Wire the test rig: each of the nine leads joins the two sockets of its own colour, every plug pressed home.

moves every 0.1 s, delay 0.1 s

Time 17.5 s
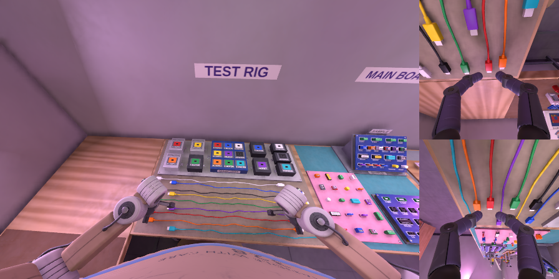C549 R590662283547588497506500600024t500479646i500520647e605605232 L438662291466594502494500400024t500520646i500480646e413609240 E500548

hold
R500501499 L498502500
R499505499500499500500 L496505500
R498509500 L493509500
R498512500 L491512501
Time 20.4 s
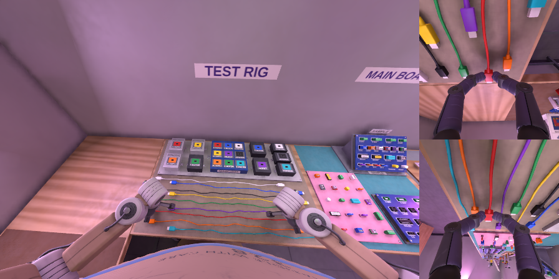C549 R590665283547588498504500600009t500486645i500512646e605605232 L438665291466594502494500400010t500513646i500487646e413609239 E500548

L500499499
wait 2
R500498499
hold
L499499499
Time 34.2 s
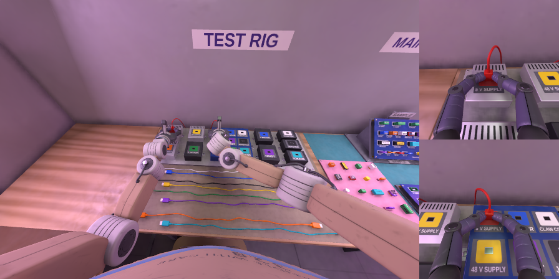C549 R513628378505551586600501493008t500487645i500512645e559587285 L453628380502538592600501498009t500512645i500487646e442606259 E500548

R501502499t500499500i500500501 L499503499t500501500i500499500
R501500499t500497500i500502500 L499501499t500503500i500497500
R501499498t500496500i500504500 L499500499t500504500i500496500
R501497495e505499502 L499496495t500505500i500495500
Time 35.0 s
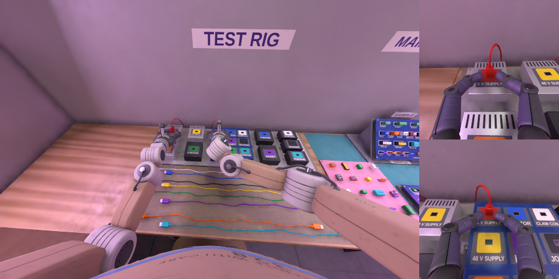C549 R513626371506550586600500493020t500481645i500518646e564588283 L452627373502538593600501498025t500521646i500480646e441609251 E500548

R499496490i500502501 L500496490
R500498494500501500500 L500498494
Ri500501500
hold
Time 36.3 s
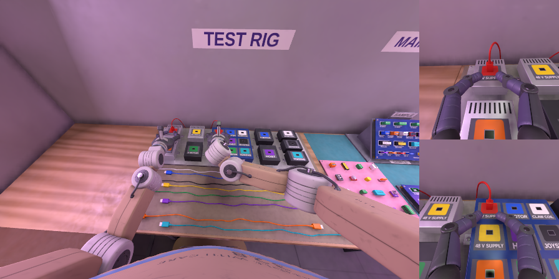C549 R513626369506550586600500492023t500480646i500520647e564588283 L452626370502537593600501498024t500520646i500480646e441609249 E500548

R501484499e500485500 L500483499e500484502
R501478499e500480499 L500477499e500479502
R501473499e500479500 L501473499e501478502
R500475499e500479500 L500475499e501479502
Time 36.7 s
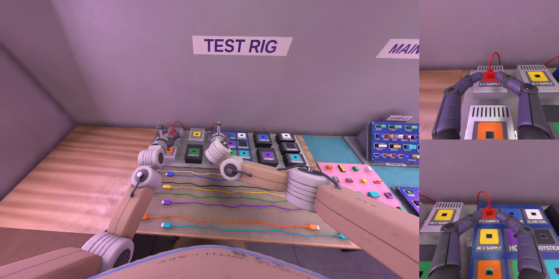C549 R513625369506550586600500492023t500480646i500520647e564589284 L452625371502537593600501498024t500520646i500480646e441610249 E500548

R500479499e499480499 L500479499e500479502
R500479498e499480498 L500479499e500479502
R501478498e499480498 L500478499e500479502
R501479498e499481499 L501479498e500479502
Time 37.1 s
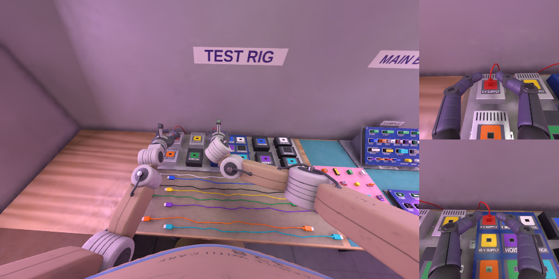C549 R513624370506550586600500492023t500480646i500520647e564588284 L452624371502537593600501498024t500520646i500480646e441609250 E500548

R501480499e499481499 L501480498e500479502
R500479499e499480499 L500479499e500479502
R500481499e498481499 L500481499e500480502
R500485499e498482497 L500485499e499480502
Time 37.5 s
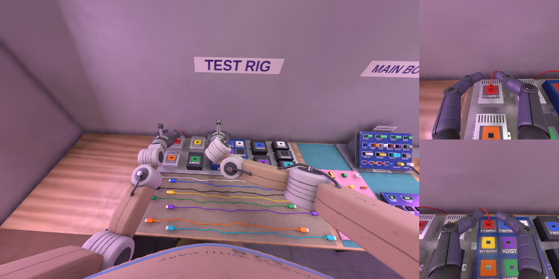C549 R513624370506550586600500492023t500480646i500520647e564589284 L452625371502537593600501498024t500520646i500480646e441610250 E500548

Re498490497 Le499487502
hold
hold
R501497499
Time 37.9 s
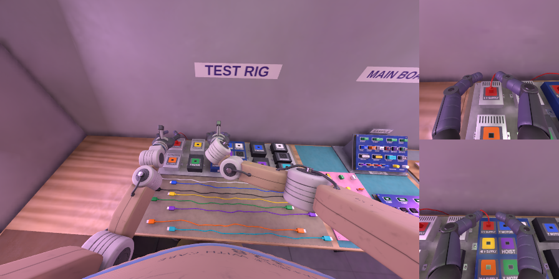C549 R513626370506550586600500493023t500480646i500520647e564588284 L452627372502537593600501498024t500520646i500480646e441609250 E500548

hold
hold
R506497496499498498500 L498498497499501503500
R513497493497496494500 L495498496496503506500
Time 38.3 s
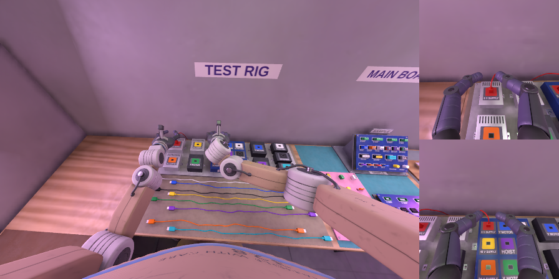C549 R514626370506551586600499494023t500480646i500520647e565588284 L452626371502538593600502497024t500520646i500480646e441609250 E500548

R524496489495492489500 L491497493492507510500
R533495486492489485500 L486497491489510513500
R538494484491488482500 L483496490488511515500
R540494483490487481500 L483496490487512517500
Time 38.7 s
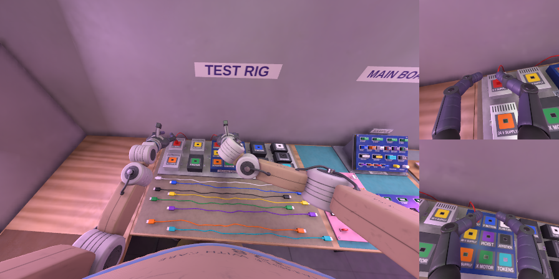C549 R526625364505558581597478509023t500480646i500520647e581589283 L446626368505552586597519483024t500520646i500480646e433609251 E500548

R541495482489486480500 L483498489486512518500
R541498481489486480500 L484500487486512518500
R539505480488486482500 L487502484486511518500
R537513478486486484500 L491506482486511518500
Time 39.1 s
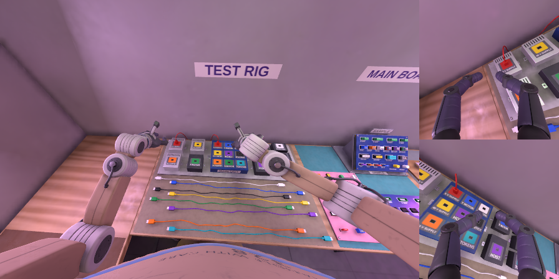C549 R543625356507569572583456534023t500480646i500520647e592595273 L439627362502569572584538461024t500520646i500480646e426607256 E500548

R536519476485486486500 L495509479486511519500
R535523476484486487500 L498512476486511519500
R534525476484486487500 L499513476486510519500
R533525475484486487500 L499515477486510519500
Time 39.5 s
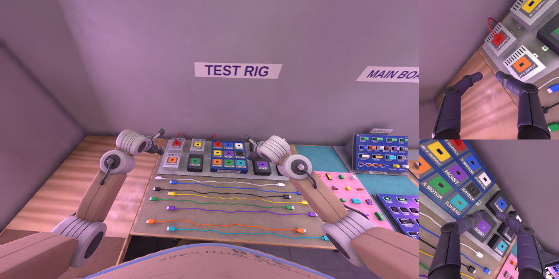C549 R557634347508581558565452559023t500480646i500520647e589604261 L438632353493581559565548442024t500520646i500480646e421606258 E500548

R532523477485487487500 L499518478486511518500
R531521478485488487500 L499520480485512517500
R530521478485488487500 L500523481484514517500
R527520480486488488500 L501524482485514516500
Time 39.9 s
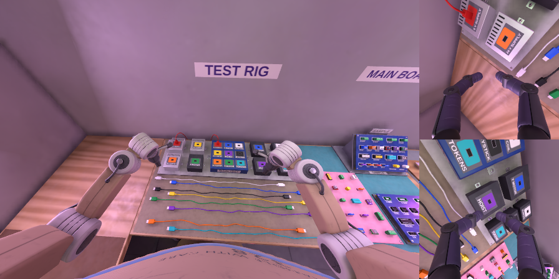C549 R573646336516591538539459582023t500480646i500520647e585608252 L437643343476588541536547419024t500520646i500480646e417603262 E500548

R528520480486488487500 L501524481485513515500
R527519480487489487500 L500524482485513515500
R527518480487489488500 L500524482485513515500
R525517481487489489500 L500522483486512514500
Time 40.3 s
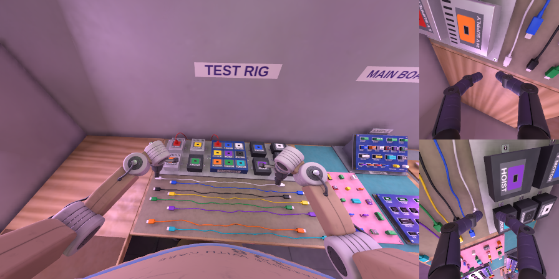C549 R584655328526593525519470593023t500480646i500520647e588608251 L437653336464589528511534407024t500520646i500480646e418602264 E500548

R519513485490492492500 L500517486489509511500
R512508490494495495500 L500511491493506507500
R506504494497497497500 L500505495496503503500
hold
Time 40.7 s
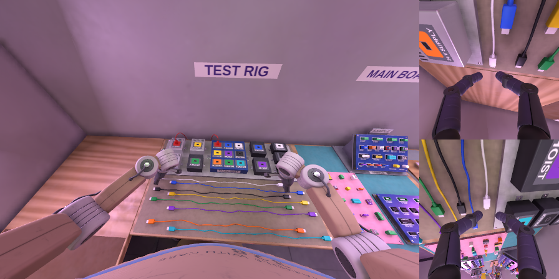C549 R591660322534593516505481598023t500480646i500520647e592607250 L436660331454586521495521402024t500520646i500480646e421601267 E500548

hold
hold
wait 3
R498498500 L499499499
hold
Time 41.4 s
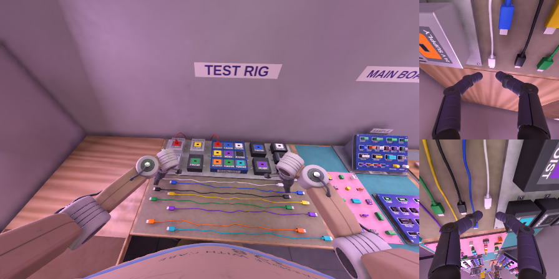C549 R591661323535592516505481598023t500480646i500520647e592607250 L436660331454586520495520402024t500520646i500480646e422601267 E500548

hold
L499499499
hold
R500499499
R499501499 L500502499
R498505498499500500500 L500505498
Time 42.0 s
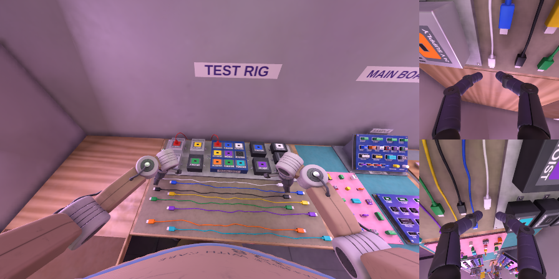C549 R591661323535592516505481598023t500480646i500520647e592607251 L436660331454586520495520402024t500520646i500480646e421601267 E500548

R497509498 L501510498500501500500
R497512499 L501513498499501500500
R497511499 L501512499
R498509499500500500500 L500510499
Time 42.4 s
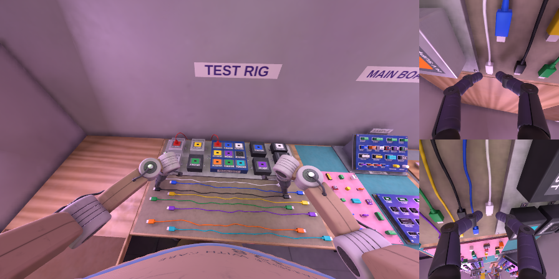C549 R590666322535593515505482598023t500480646i500520647e594606252 L437666330454586519494519402024t500520646i500480646e422601268 E500548

R499507498498501500500 L500507498498500500500
R499503497495502500500 L500503497495499500500
R499501497492503501500 L500501496491497500500
R499501496489504501500 L499501495489496500500
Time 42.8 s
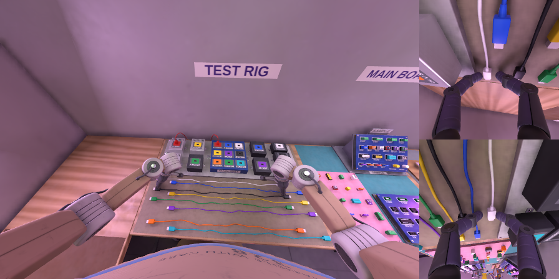C549 R590669322535594507508489599024t500480646i500521647e591606255 L437669330453588512497511401024t500520646i500480646e426600270 E500548

R499501495490503501500t500499500 L500501496490496500500
R499500496493502500500t500504500i500495500 L500500496493497500500t500497501i500504501
R500499498497501500500 L499501498496499500500i500504501
R500500498499501501500t500504500i500495500 L499500499498499501500t500496500
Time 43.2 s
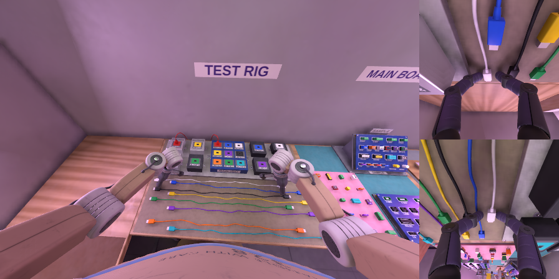C549 R590669320534594496511500599018t500484646i500519647e587605259 L437669328453588500500501400021t500519646i500482647e431598272 E500548

Rt500504500i500494499 Lt500494500i500506500
R499500498500500499500t500504501i500494500 L498500499500500500500t500494499i500507499
Rt500504501 Lt500495500
R499499497500500501500t500501500i500498500 Lt500494498i500510496
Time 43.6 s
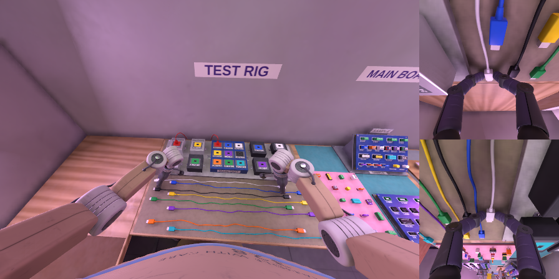C549 R590669320534594496512500599014t500487647i500518647e587605259 L437669328453588500501500400014t500515646i500485647e431598273 E500548

R500499497499500501500t500514492i500477489 Lt500478489i500533482
Rt500528482i500457472 L499499498t500465477i500549462
R499497500500500499500t500534476i500450461 L499497499t500461471i500552453
R499494500t500528482i500457470 L499494499t500465476i500549461
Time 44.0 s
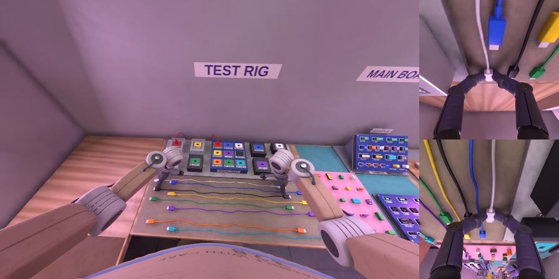C549 R590669320534594495512501599009t500490645i500515646e586605259 L437669328453588499501500400009t500512645i500487646e431598273 E500548

R500490499t500522487i500463478 L500490498t500471482i500544469
R500488498t500516492i500471485 L500488498t500477488i500538477
R499489499 L499489499t500482492i500531484
R500492499 L499492499i500530484
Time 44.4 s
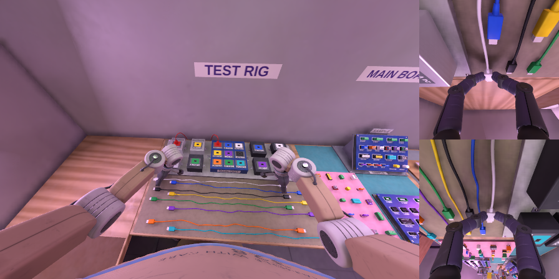C549 R590666320534594496512500599009t500490645i500516646e586606258 L437666328453588500501500400009t500512645i500486646e431599272 E500548

R500495499
L499498499
hold
hold
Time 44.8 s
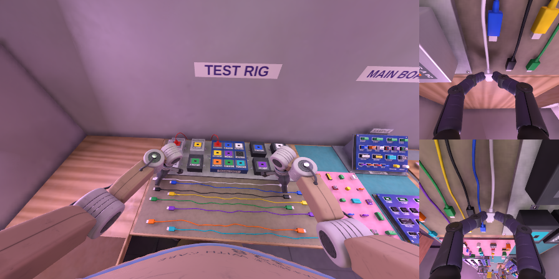C549 R590664320534594496512501599009t500489645i500516646e585606258 L437664328453588500501500400010t500513646i500486647e430599272 E500548

hold
R500492499504500500500 L500492499504500499500
R500483500508500500500e500503492 L500484499508500499500
R499473500514500499500e501505485 L499473499513500499500
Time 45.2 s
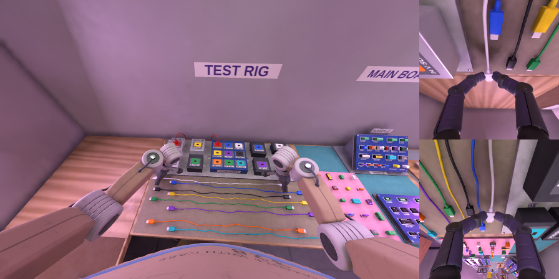C549 R590662320534594499512497599009t500489645i500516646e585606256 L437662328453588503501504400010t500513646i500486647e429600270 E500548

R499465500519499499500 L499464500518501499500
R500461499521499498500t500519490i500468482 L499461500520501499500t500476487i500535479
R500462500520500498500t500523487i500463477 L499462500520500499500t500473484i500540474e479501491
R500471501515500499500t500527484i500458472 L500470500516500499500t500469481i500544469
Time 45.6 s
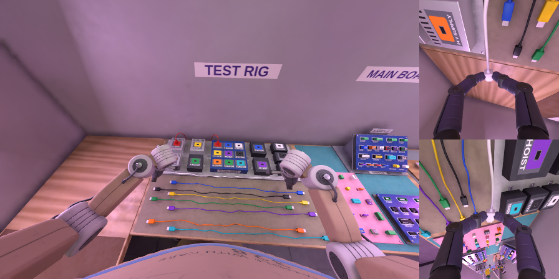C549 R590645322536589529510465593009t500489645i500515646e590609245 L437645330455584530500534406009t500512645i500487646e418603263 E500548

R500481501510500500500t500530481i500454467 L499481500510500500500t500466478i500548463
R500489500506500500500i500455467 L499490501t500467478
Rt500525486i500461475 Lt500472483i500542471
Rt500519490i500468482 Lt500478488i500536479
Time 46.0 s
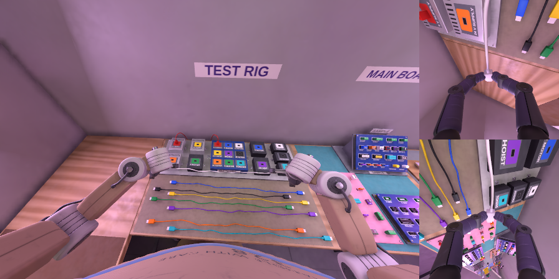C549 R590640322536586537510457590009t500490645i500515646e592609243 L437640330455581538500542409009t500512645i500486646e415602262 E500548

Rt500517492i500471485 Lt500482491i500530484
hold
hold
B500494498
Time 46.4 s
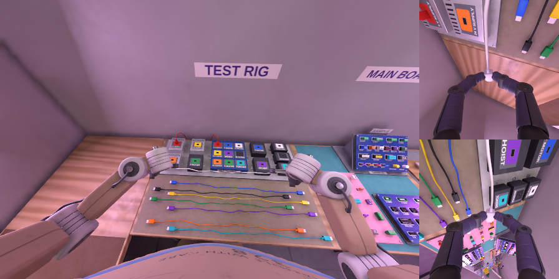C549 R590640322536586537510457590009t500489645i500515646e593609243 L437641330455581538500542409010t500512645i500486647e415602263 E500548

B500481493
L502498499501500500500 B500467489
B499456485
B499448482
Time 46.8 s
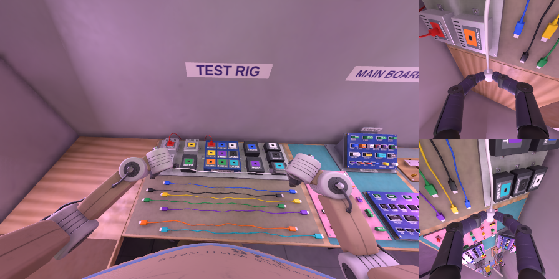C549 R591640322536586537510457590009t500489645i500515646e594609242 L438641330456581538500543410010t500512645i500486647e416602263 E500548

L501498498 B499446481
B499450482
B499458485
B500469489
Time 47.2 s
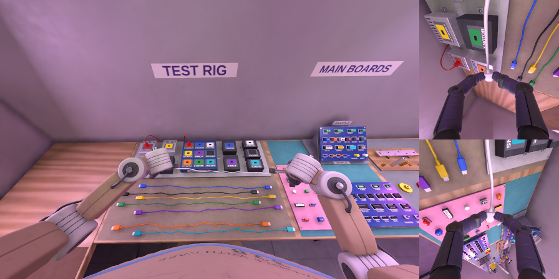C549 R589641322535586537510457590009t500489645i500515646e591609243 L436640330455581538500543410010t500512645i500486647e413602262 E500548

B500485495
hold
hold
hold
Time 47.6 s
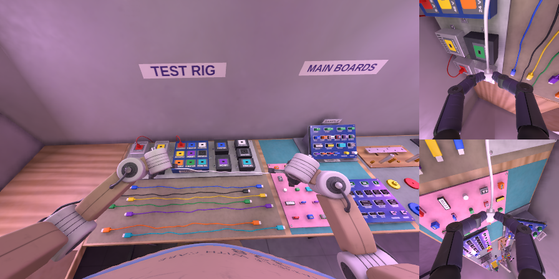C549 R589640322536586537510457590009t500489645i500515646e592609243 L436641330455581538501543410010t500512645i500486647e414602262 E500548

hold
hold
hold
hold
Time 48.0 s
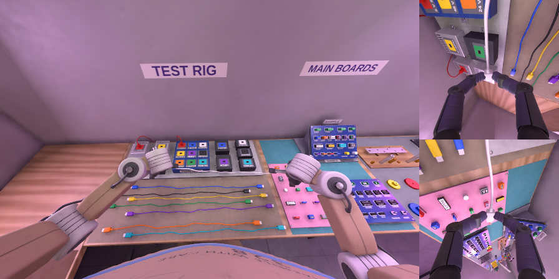C549 R590641322536586537510457590009t500489645i500515646e592609243 L437640330455581538500543410010t500512645i500486647e414602262 E500548

R499498506503501500500 L499499501503500500500
R499498516506502501500 L500499503507499500500
R498498529510503502500 L500498508511498500500
R497496540514504503500t500520490i500469483 L500496514515498499500
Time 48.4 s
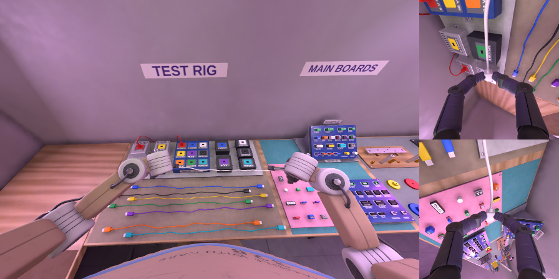C549 R589640330536583544514449585009t500489645i500515646e599605249 L437640332454577545501551414010t500512645i500486647e411600265 E500548

R497492544516505504500t500524487i500463478 L500492523516496497500
R497487545517505506500t500527484i500459473 L500487531517494495500
R497483545517504508500t500531480i500455467 L500483537517494493500
R496479545518504509500t500534477i500451462 L500480541517494492500t500479489i500533481
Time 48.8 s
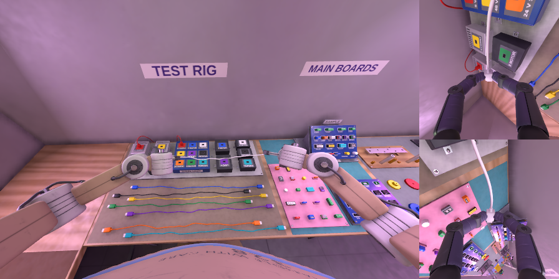C549 R588636350534573560524432569009t500490645i500515646e611592264 L437635346455566560511571431010t500512645i500486647e407590275 E500548

R495479544518504509500t500536473i500448455 L501479543516493492500t500475486i500538476
R495479545518504509500t500536474 L502479543516493492500t500471483i500542471
R495478547519504510500 L502479544517493491500t500468480i500546465
R494479545518504509500 L502480542517494491500t500465476i500550459
